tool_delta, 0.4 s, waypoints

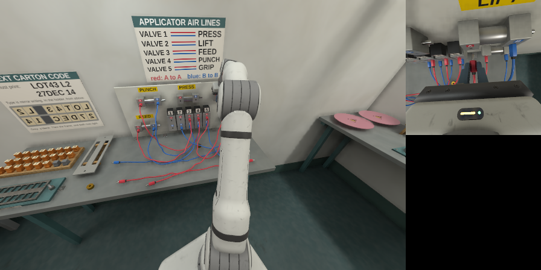R 99 326 791, -10 88 46, 98 1 19, 15. Base. Head -29 37. Camera 601, 0 60 80, 100 0 0

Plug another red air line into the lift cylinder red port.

R500500498500500500485 B500500500
